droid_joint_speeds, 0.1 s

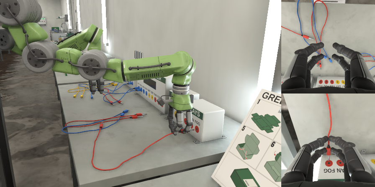R joints 19 22 46 28 140 119 31, 596 -370 55, 0 0 -100, 0 100 0, 0, tips 18 -6 147, 18 8 148, -18 12 146, -18 -10 146. L joints -36 -40 95 60 64 -153 11, 357 -8 141, 0 0 -100, 0 100 0, 22, tips 18 19 146, 18 -19 146, -18 -20 147, -18 19 147. Torso joints 758. Base. Camera 161 -1106 454, 34 90 -29, 93 -36 0

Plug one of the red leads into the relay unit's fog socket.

[-0.02, 0.24, -0.21, -0.09, 0.06, -0.10, 0.08, 1.00, 0.000, 0.000, 0.000, 0.000, 0.000, 0.000, 0.000, 0.000, 0.000, 0.000, 0.000, 0.000, 0.00, 0.01, 0.00, -0.01, 0.00, 0.00, 0.00, 0.82, 0.000, 0.000, 0.000, 0.000, 0.000, 0.000, 0.000, 0.000, 0.000, 0.000, 0.000, 0.000, 0.000, 0.000, 0.000, 0.00]
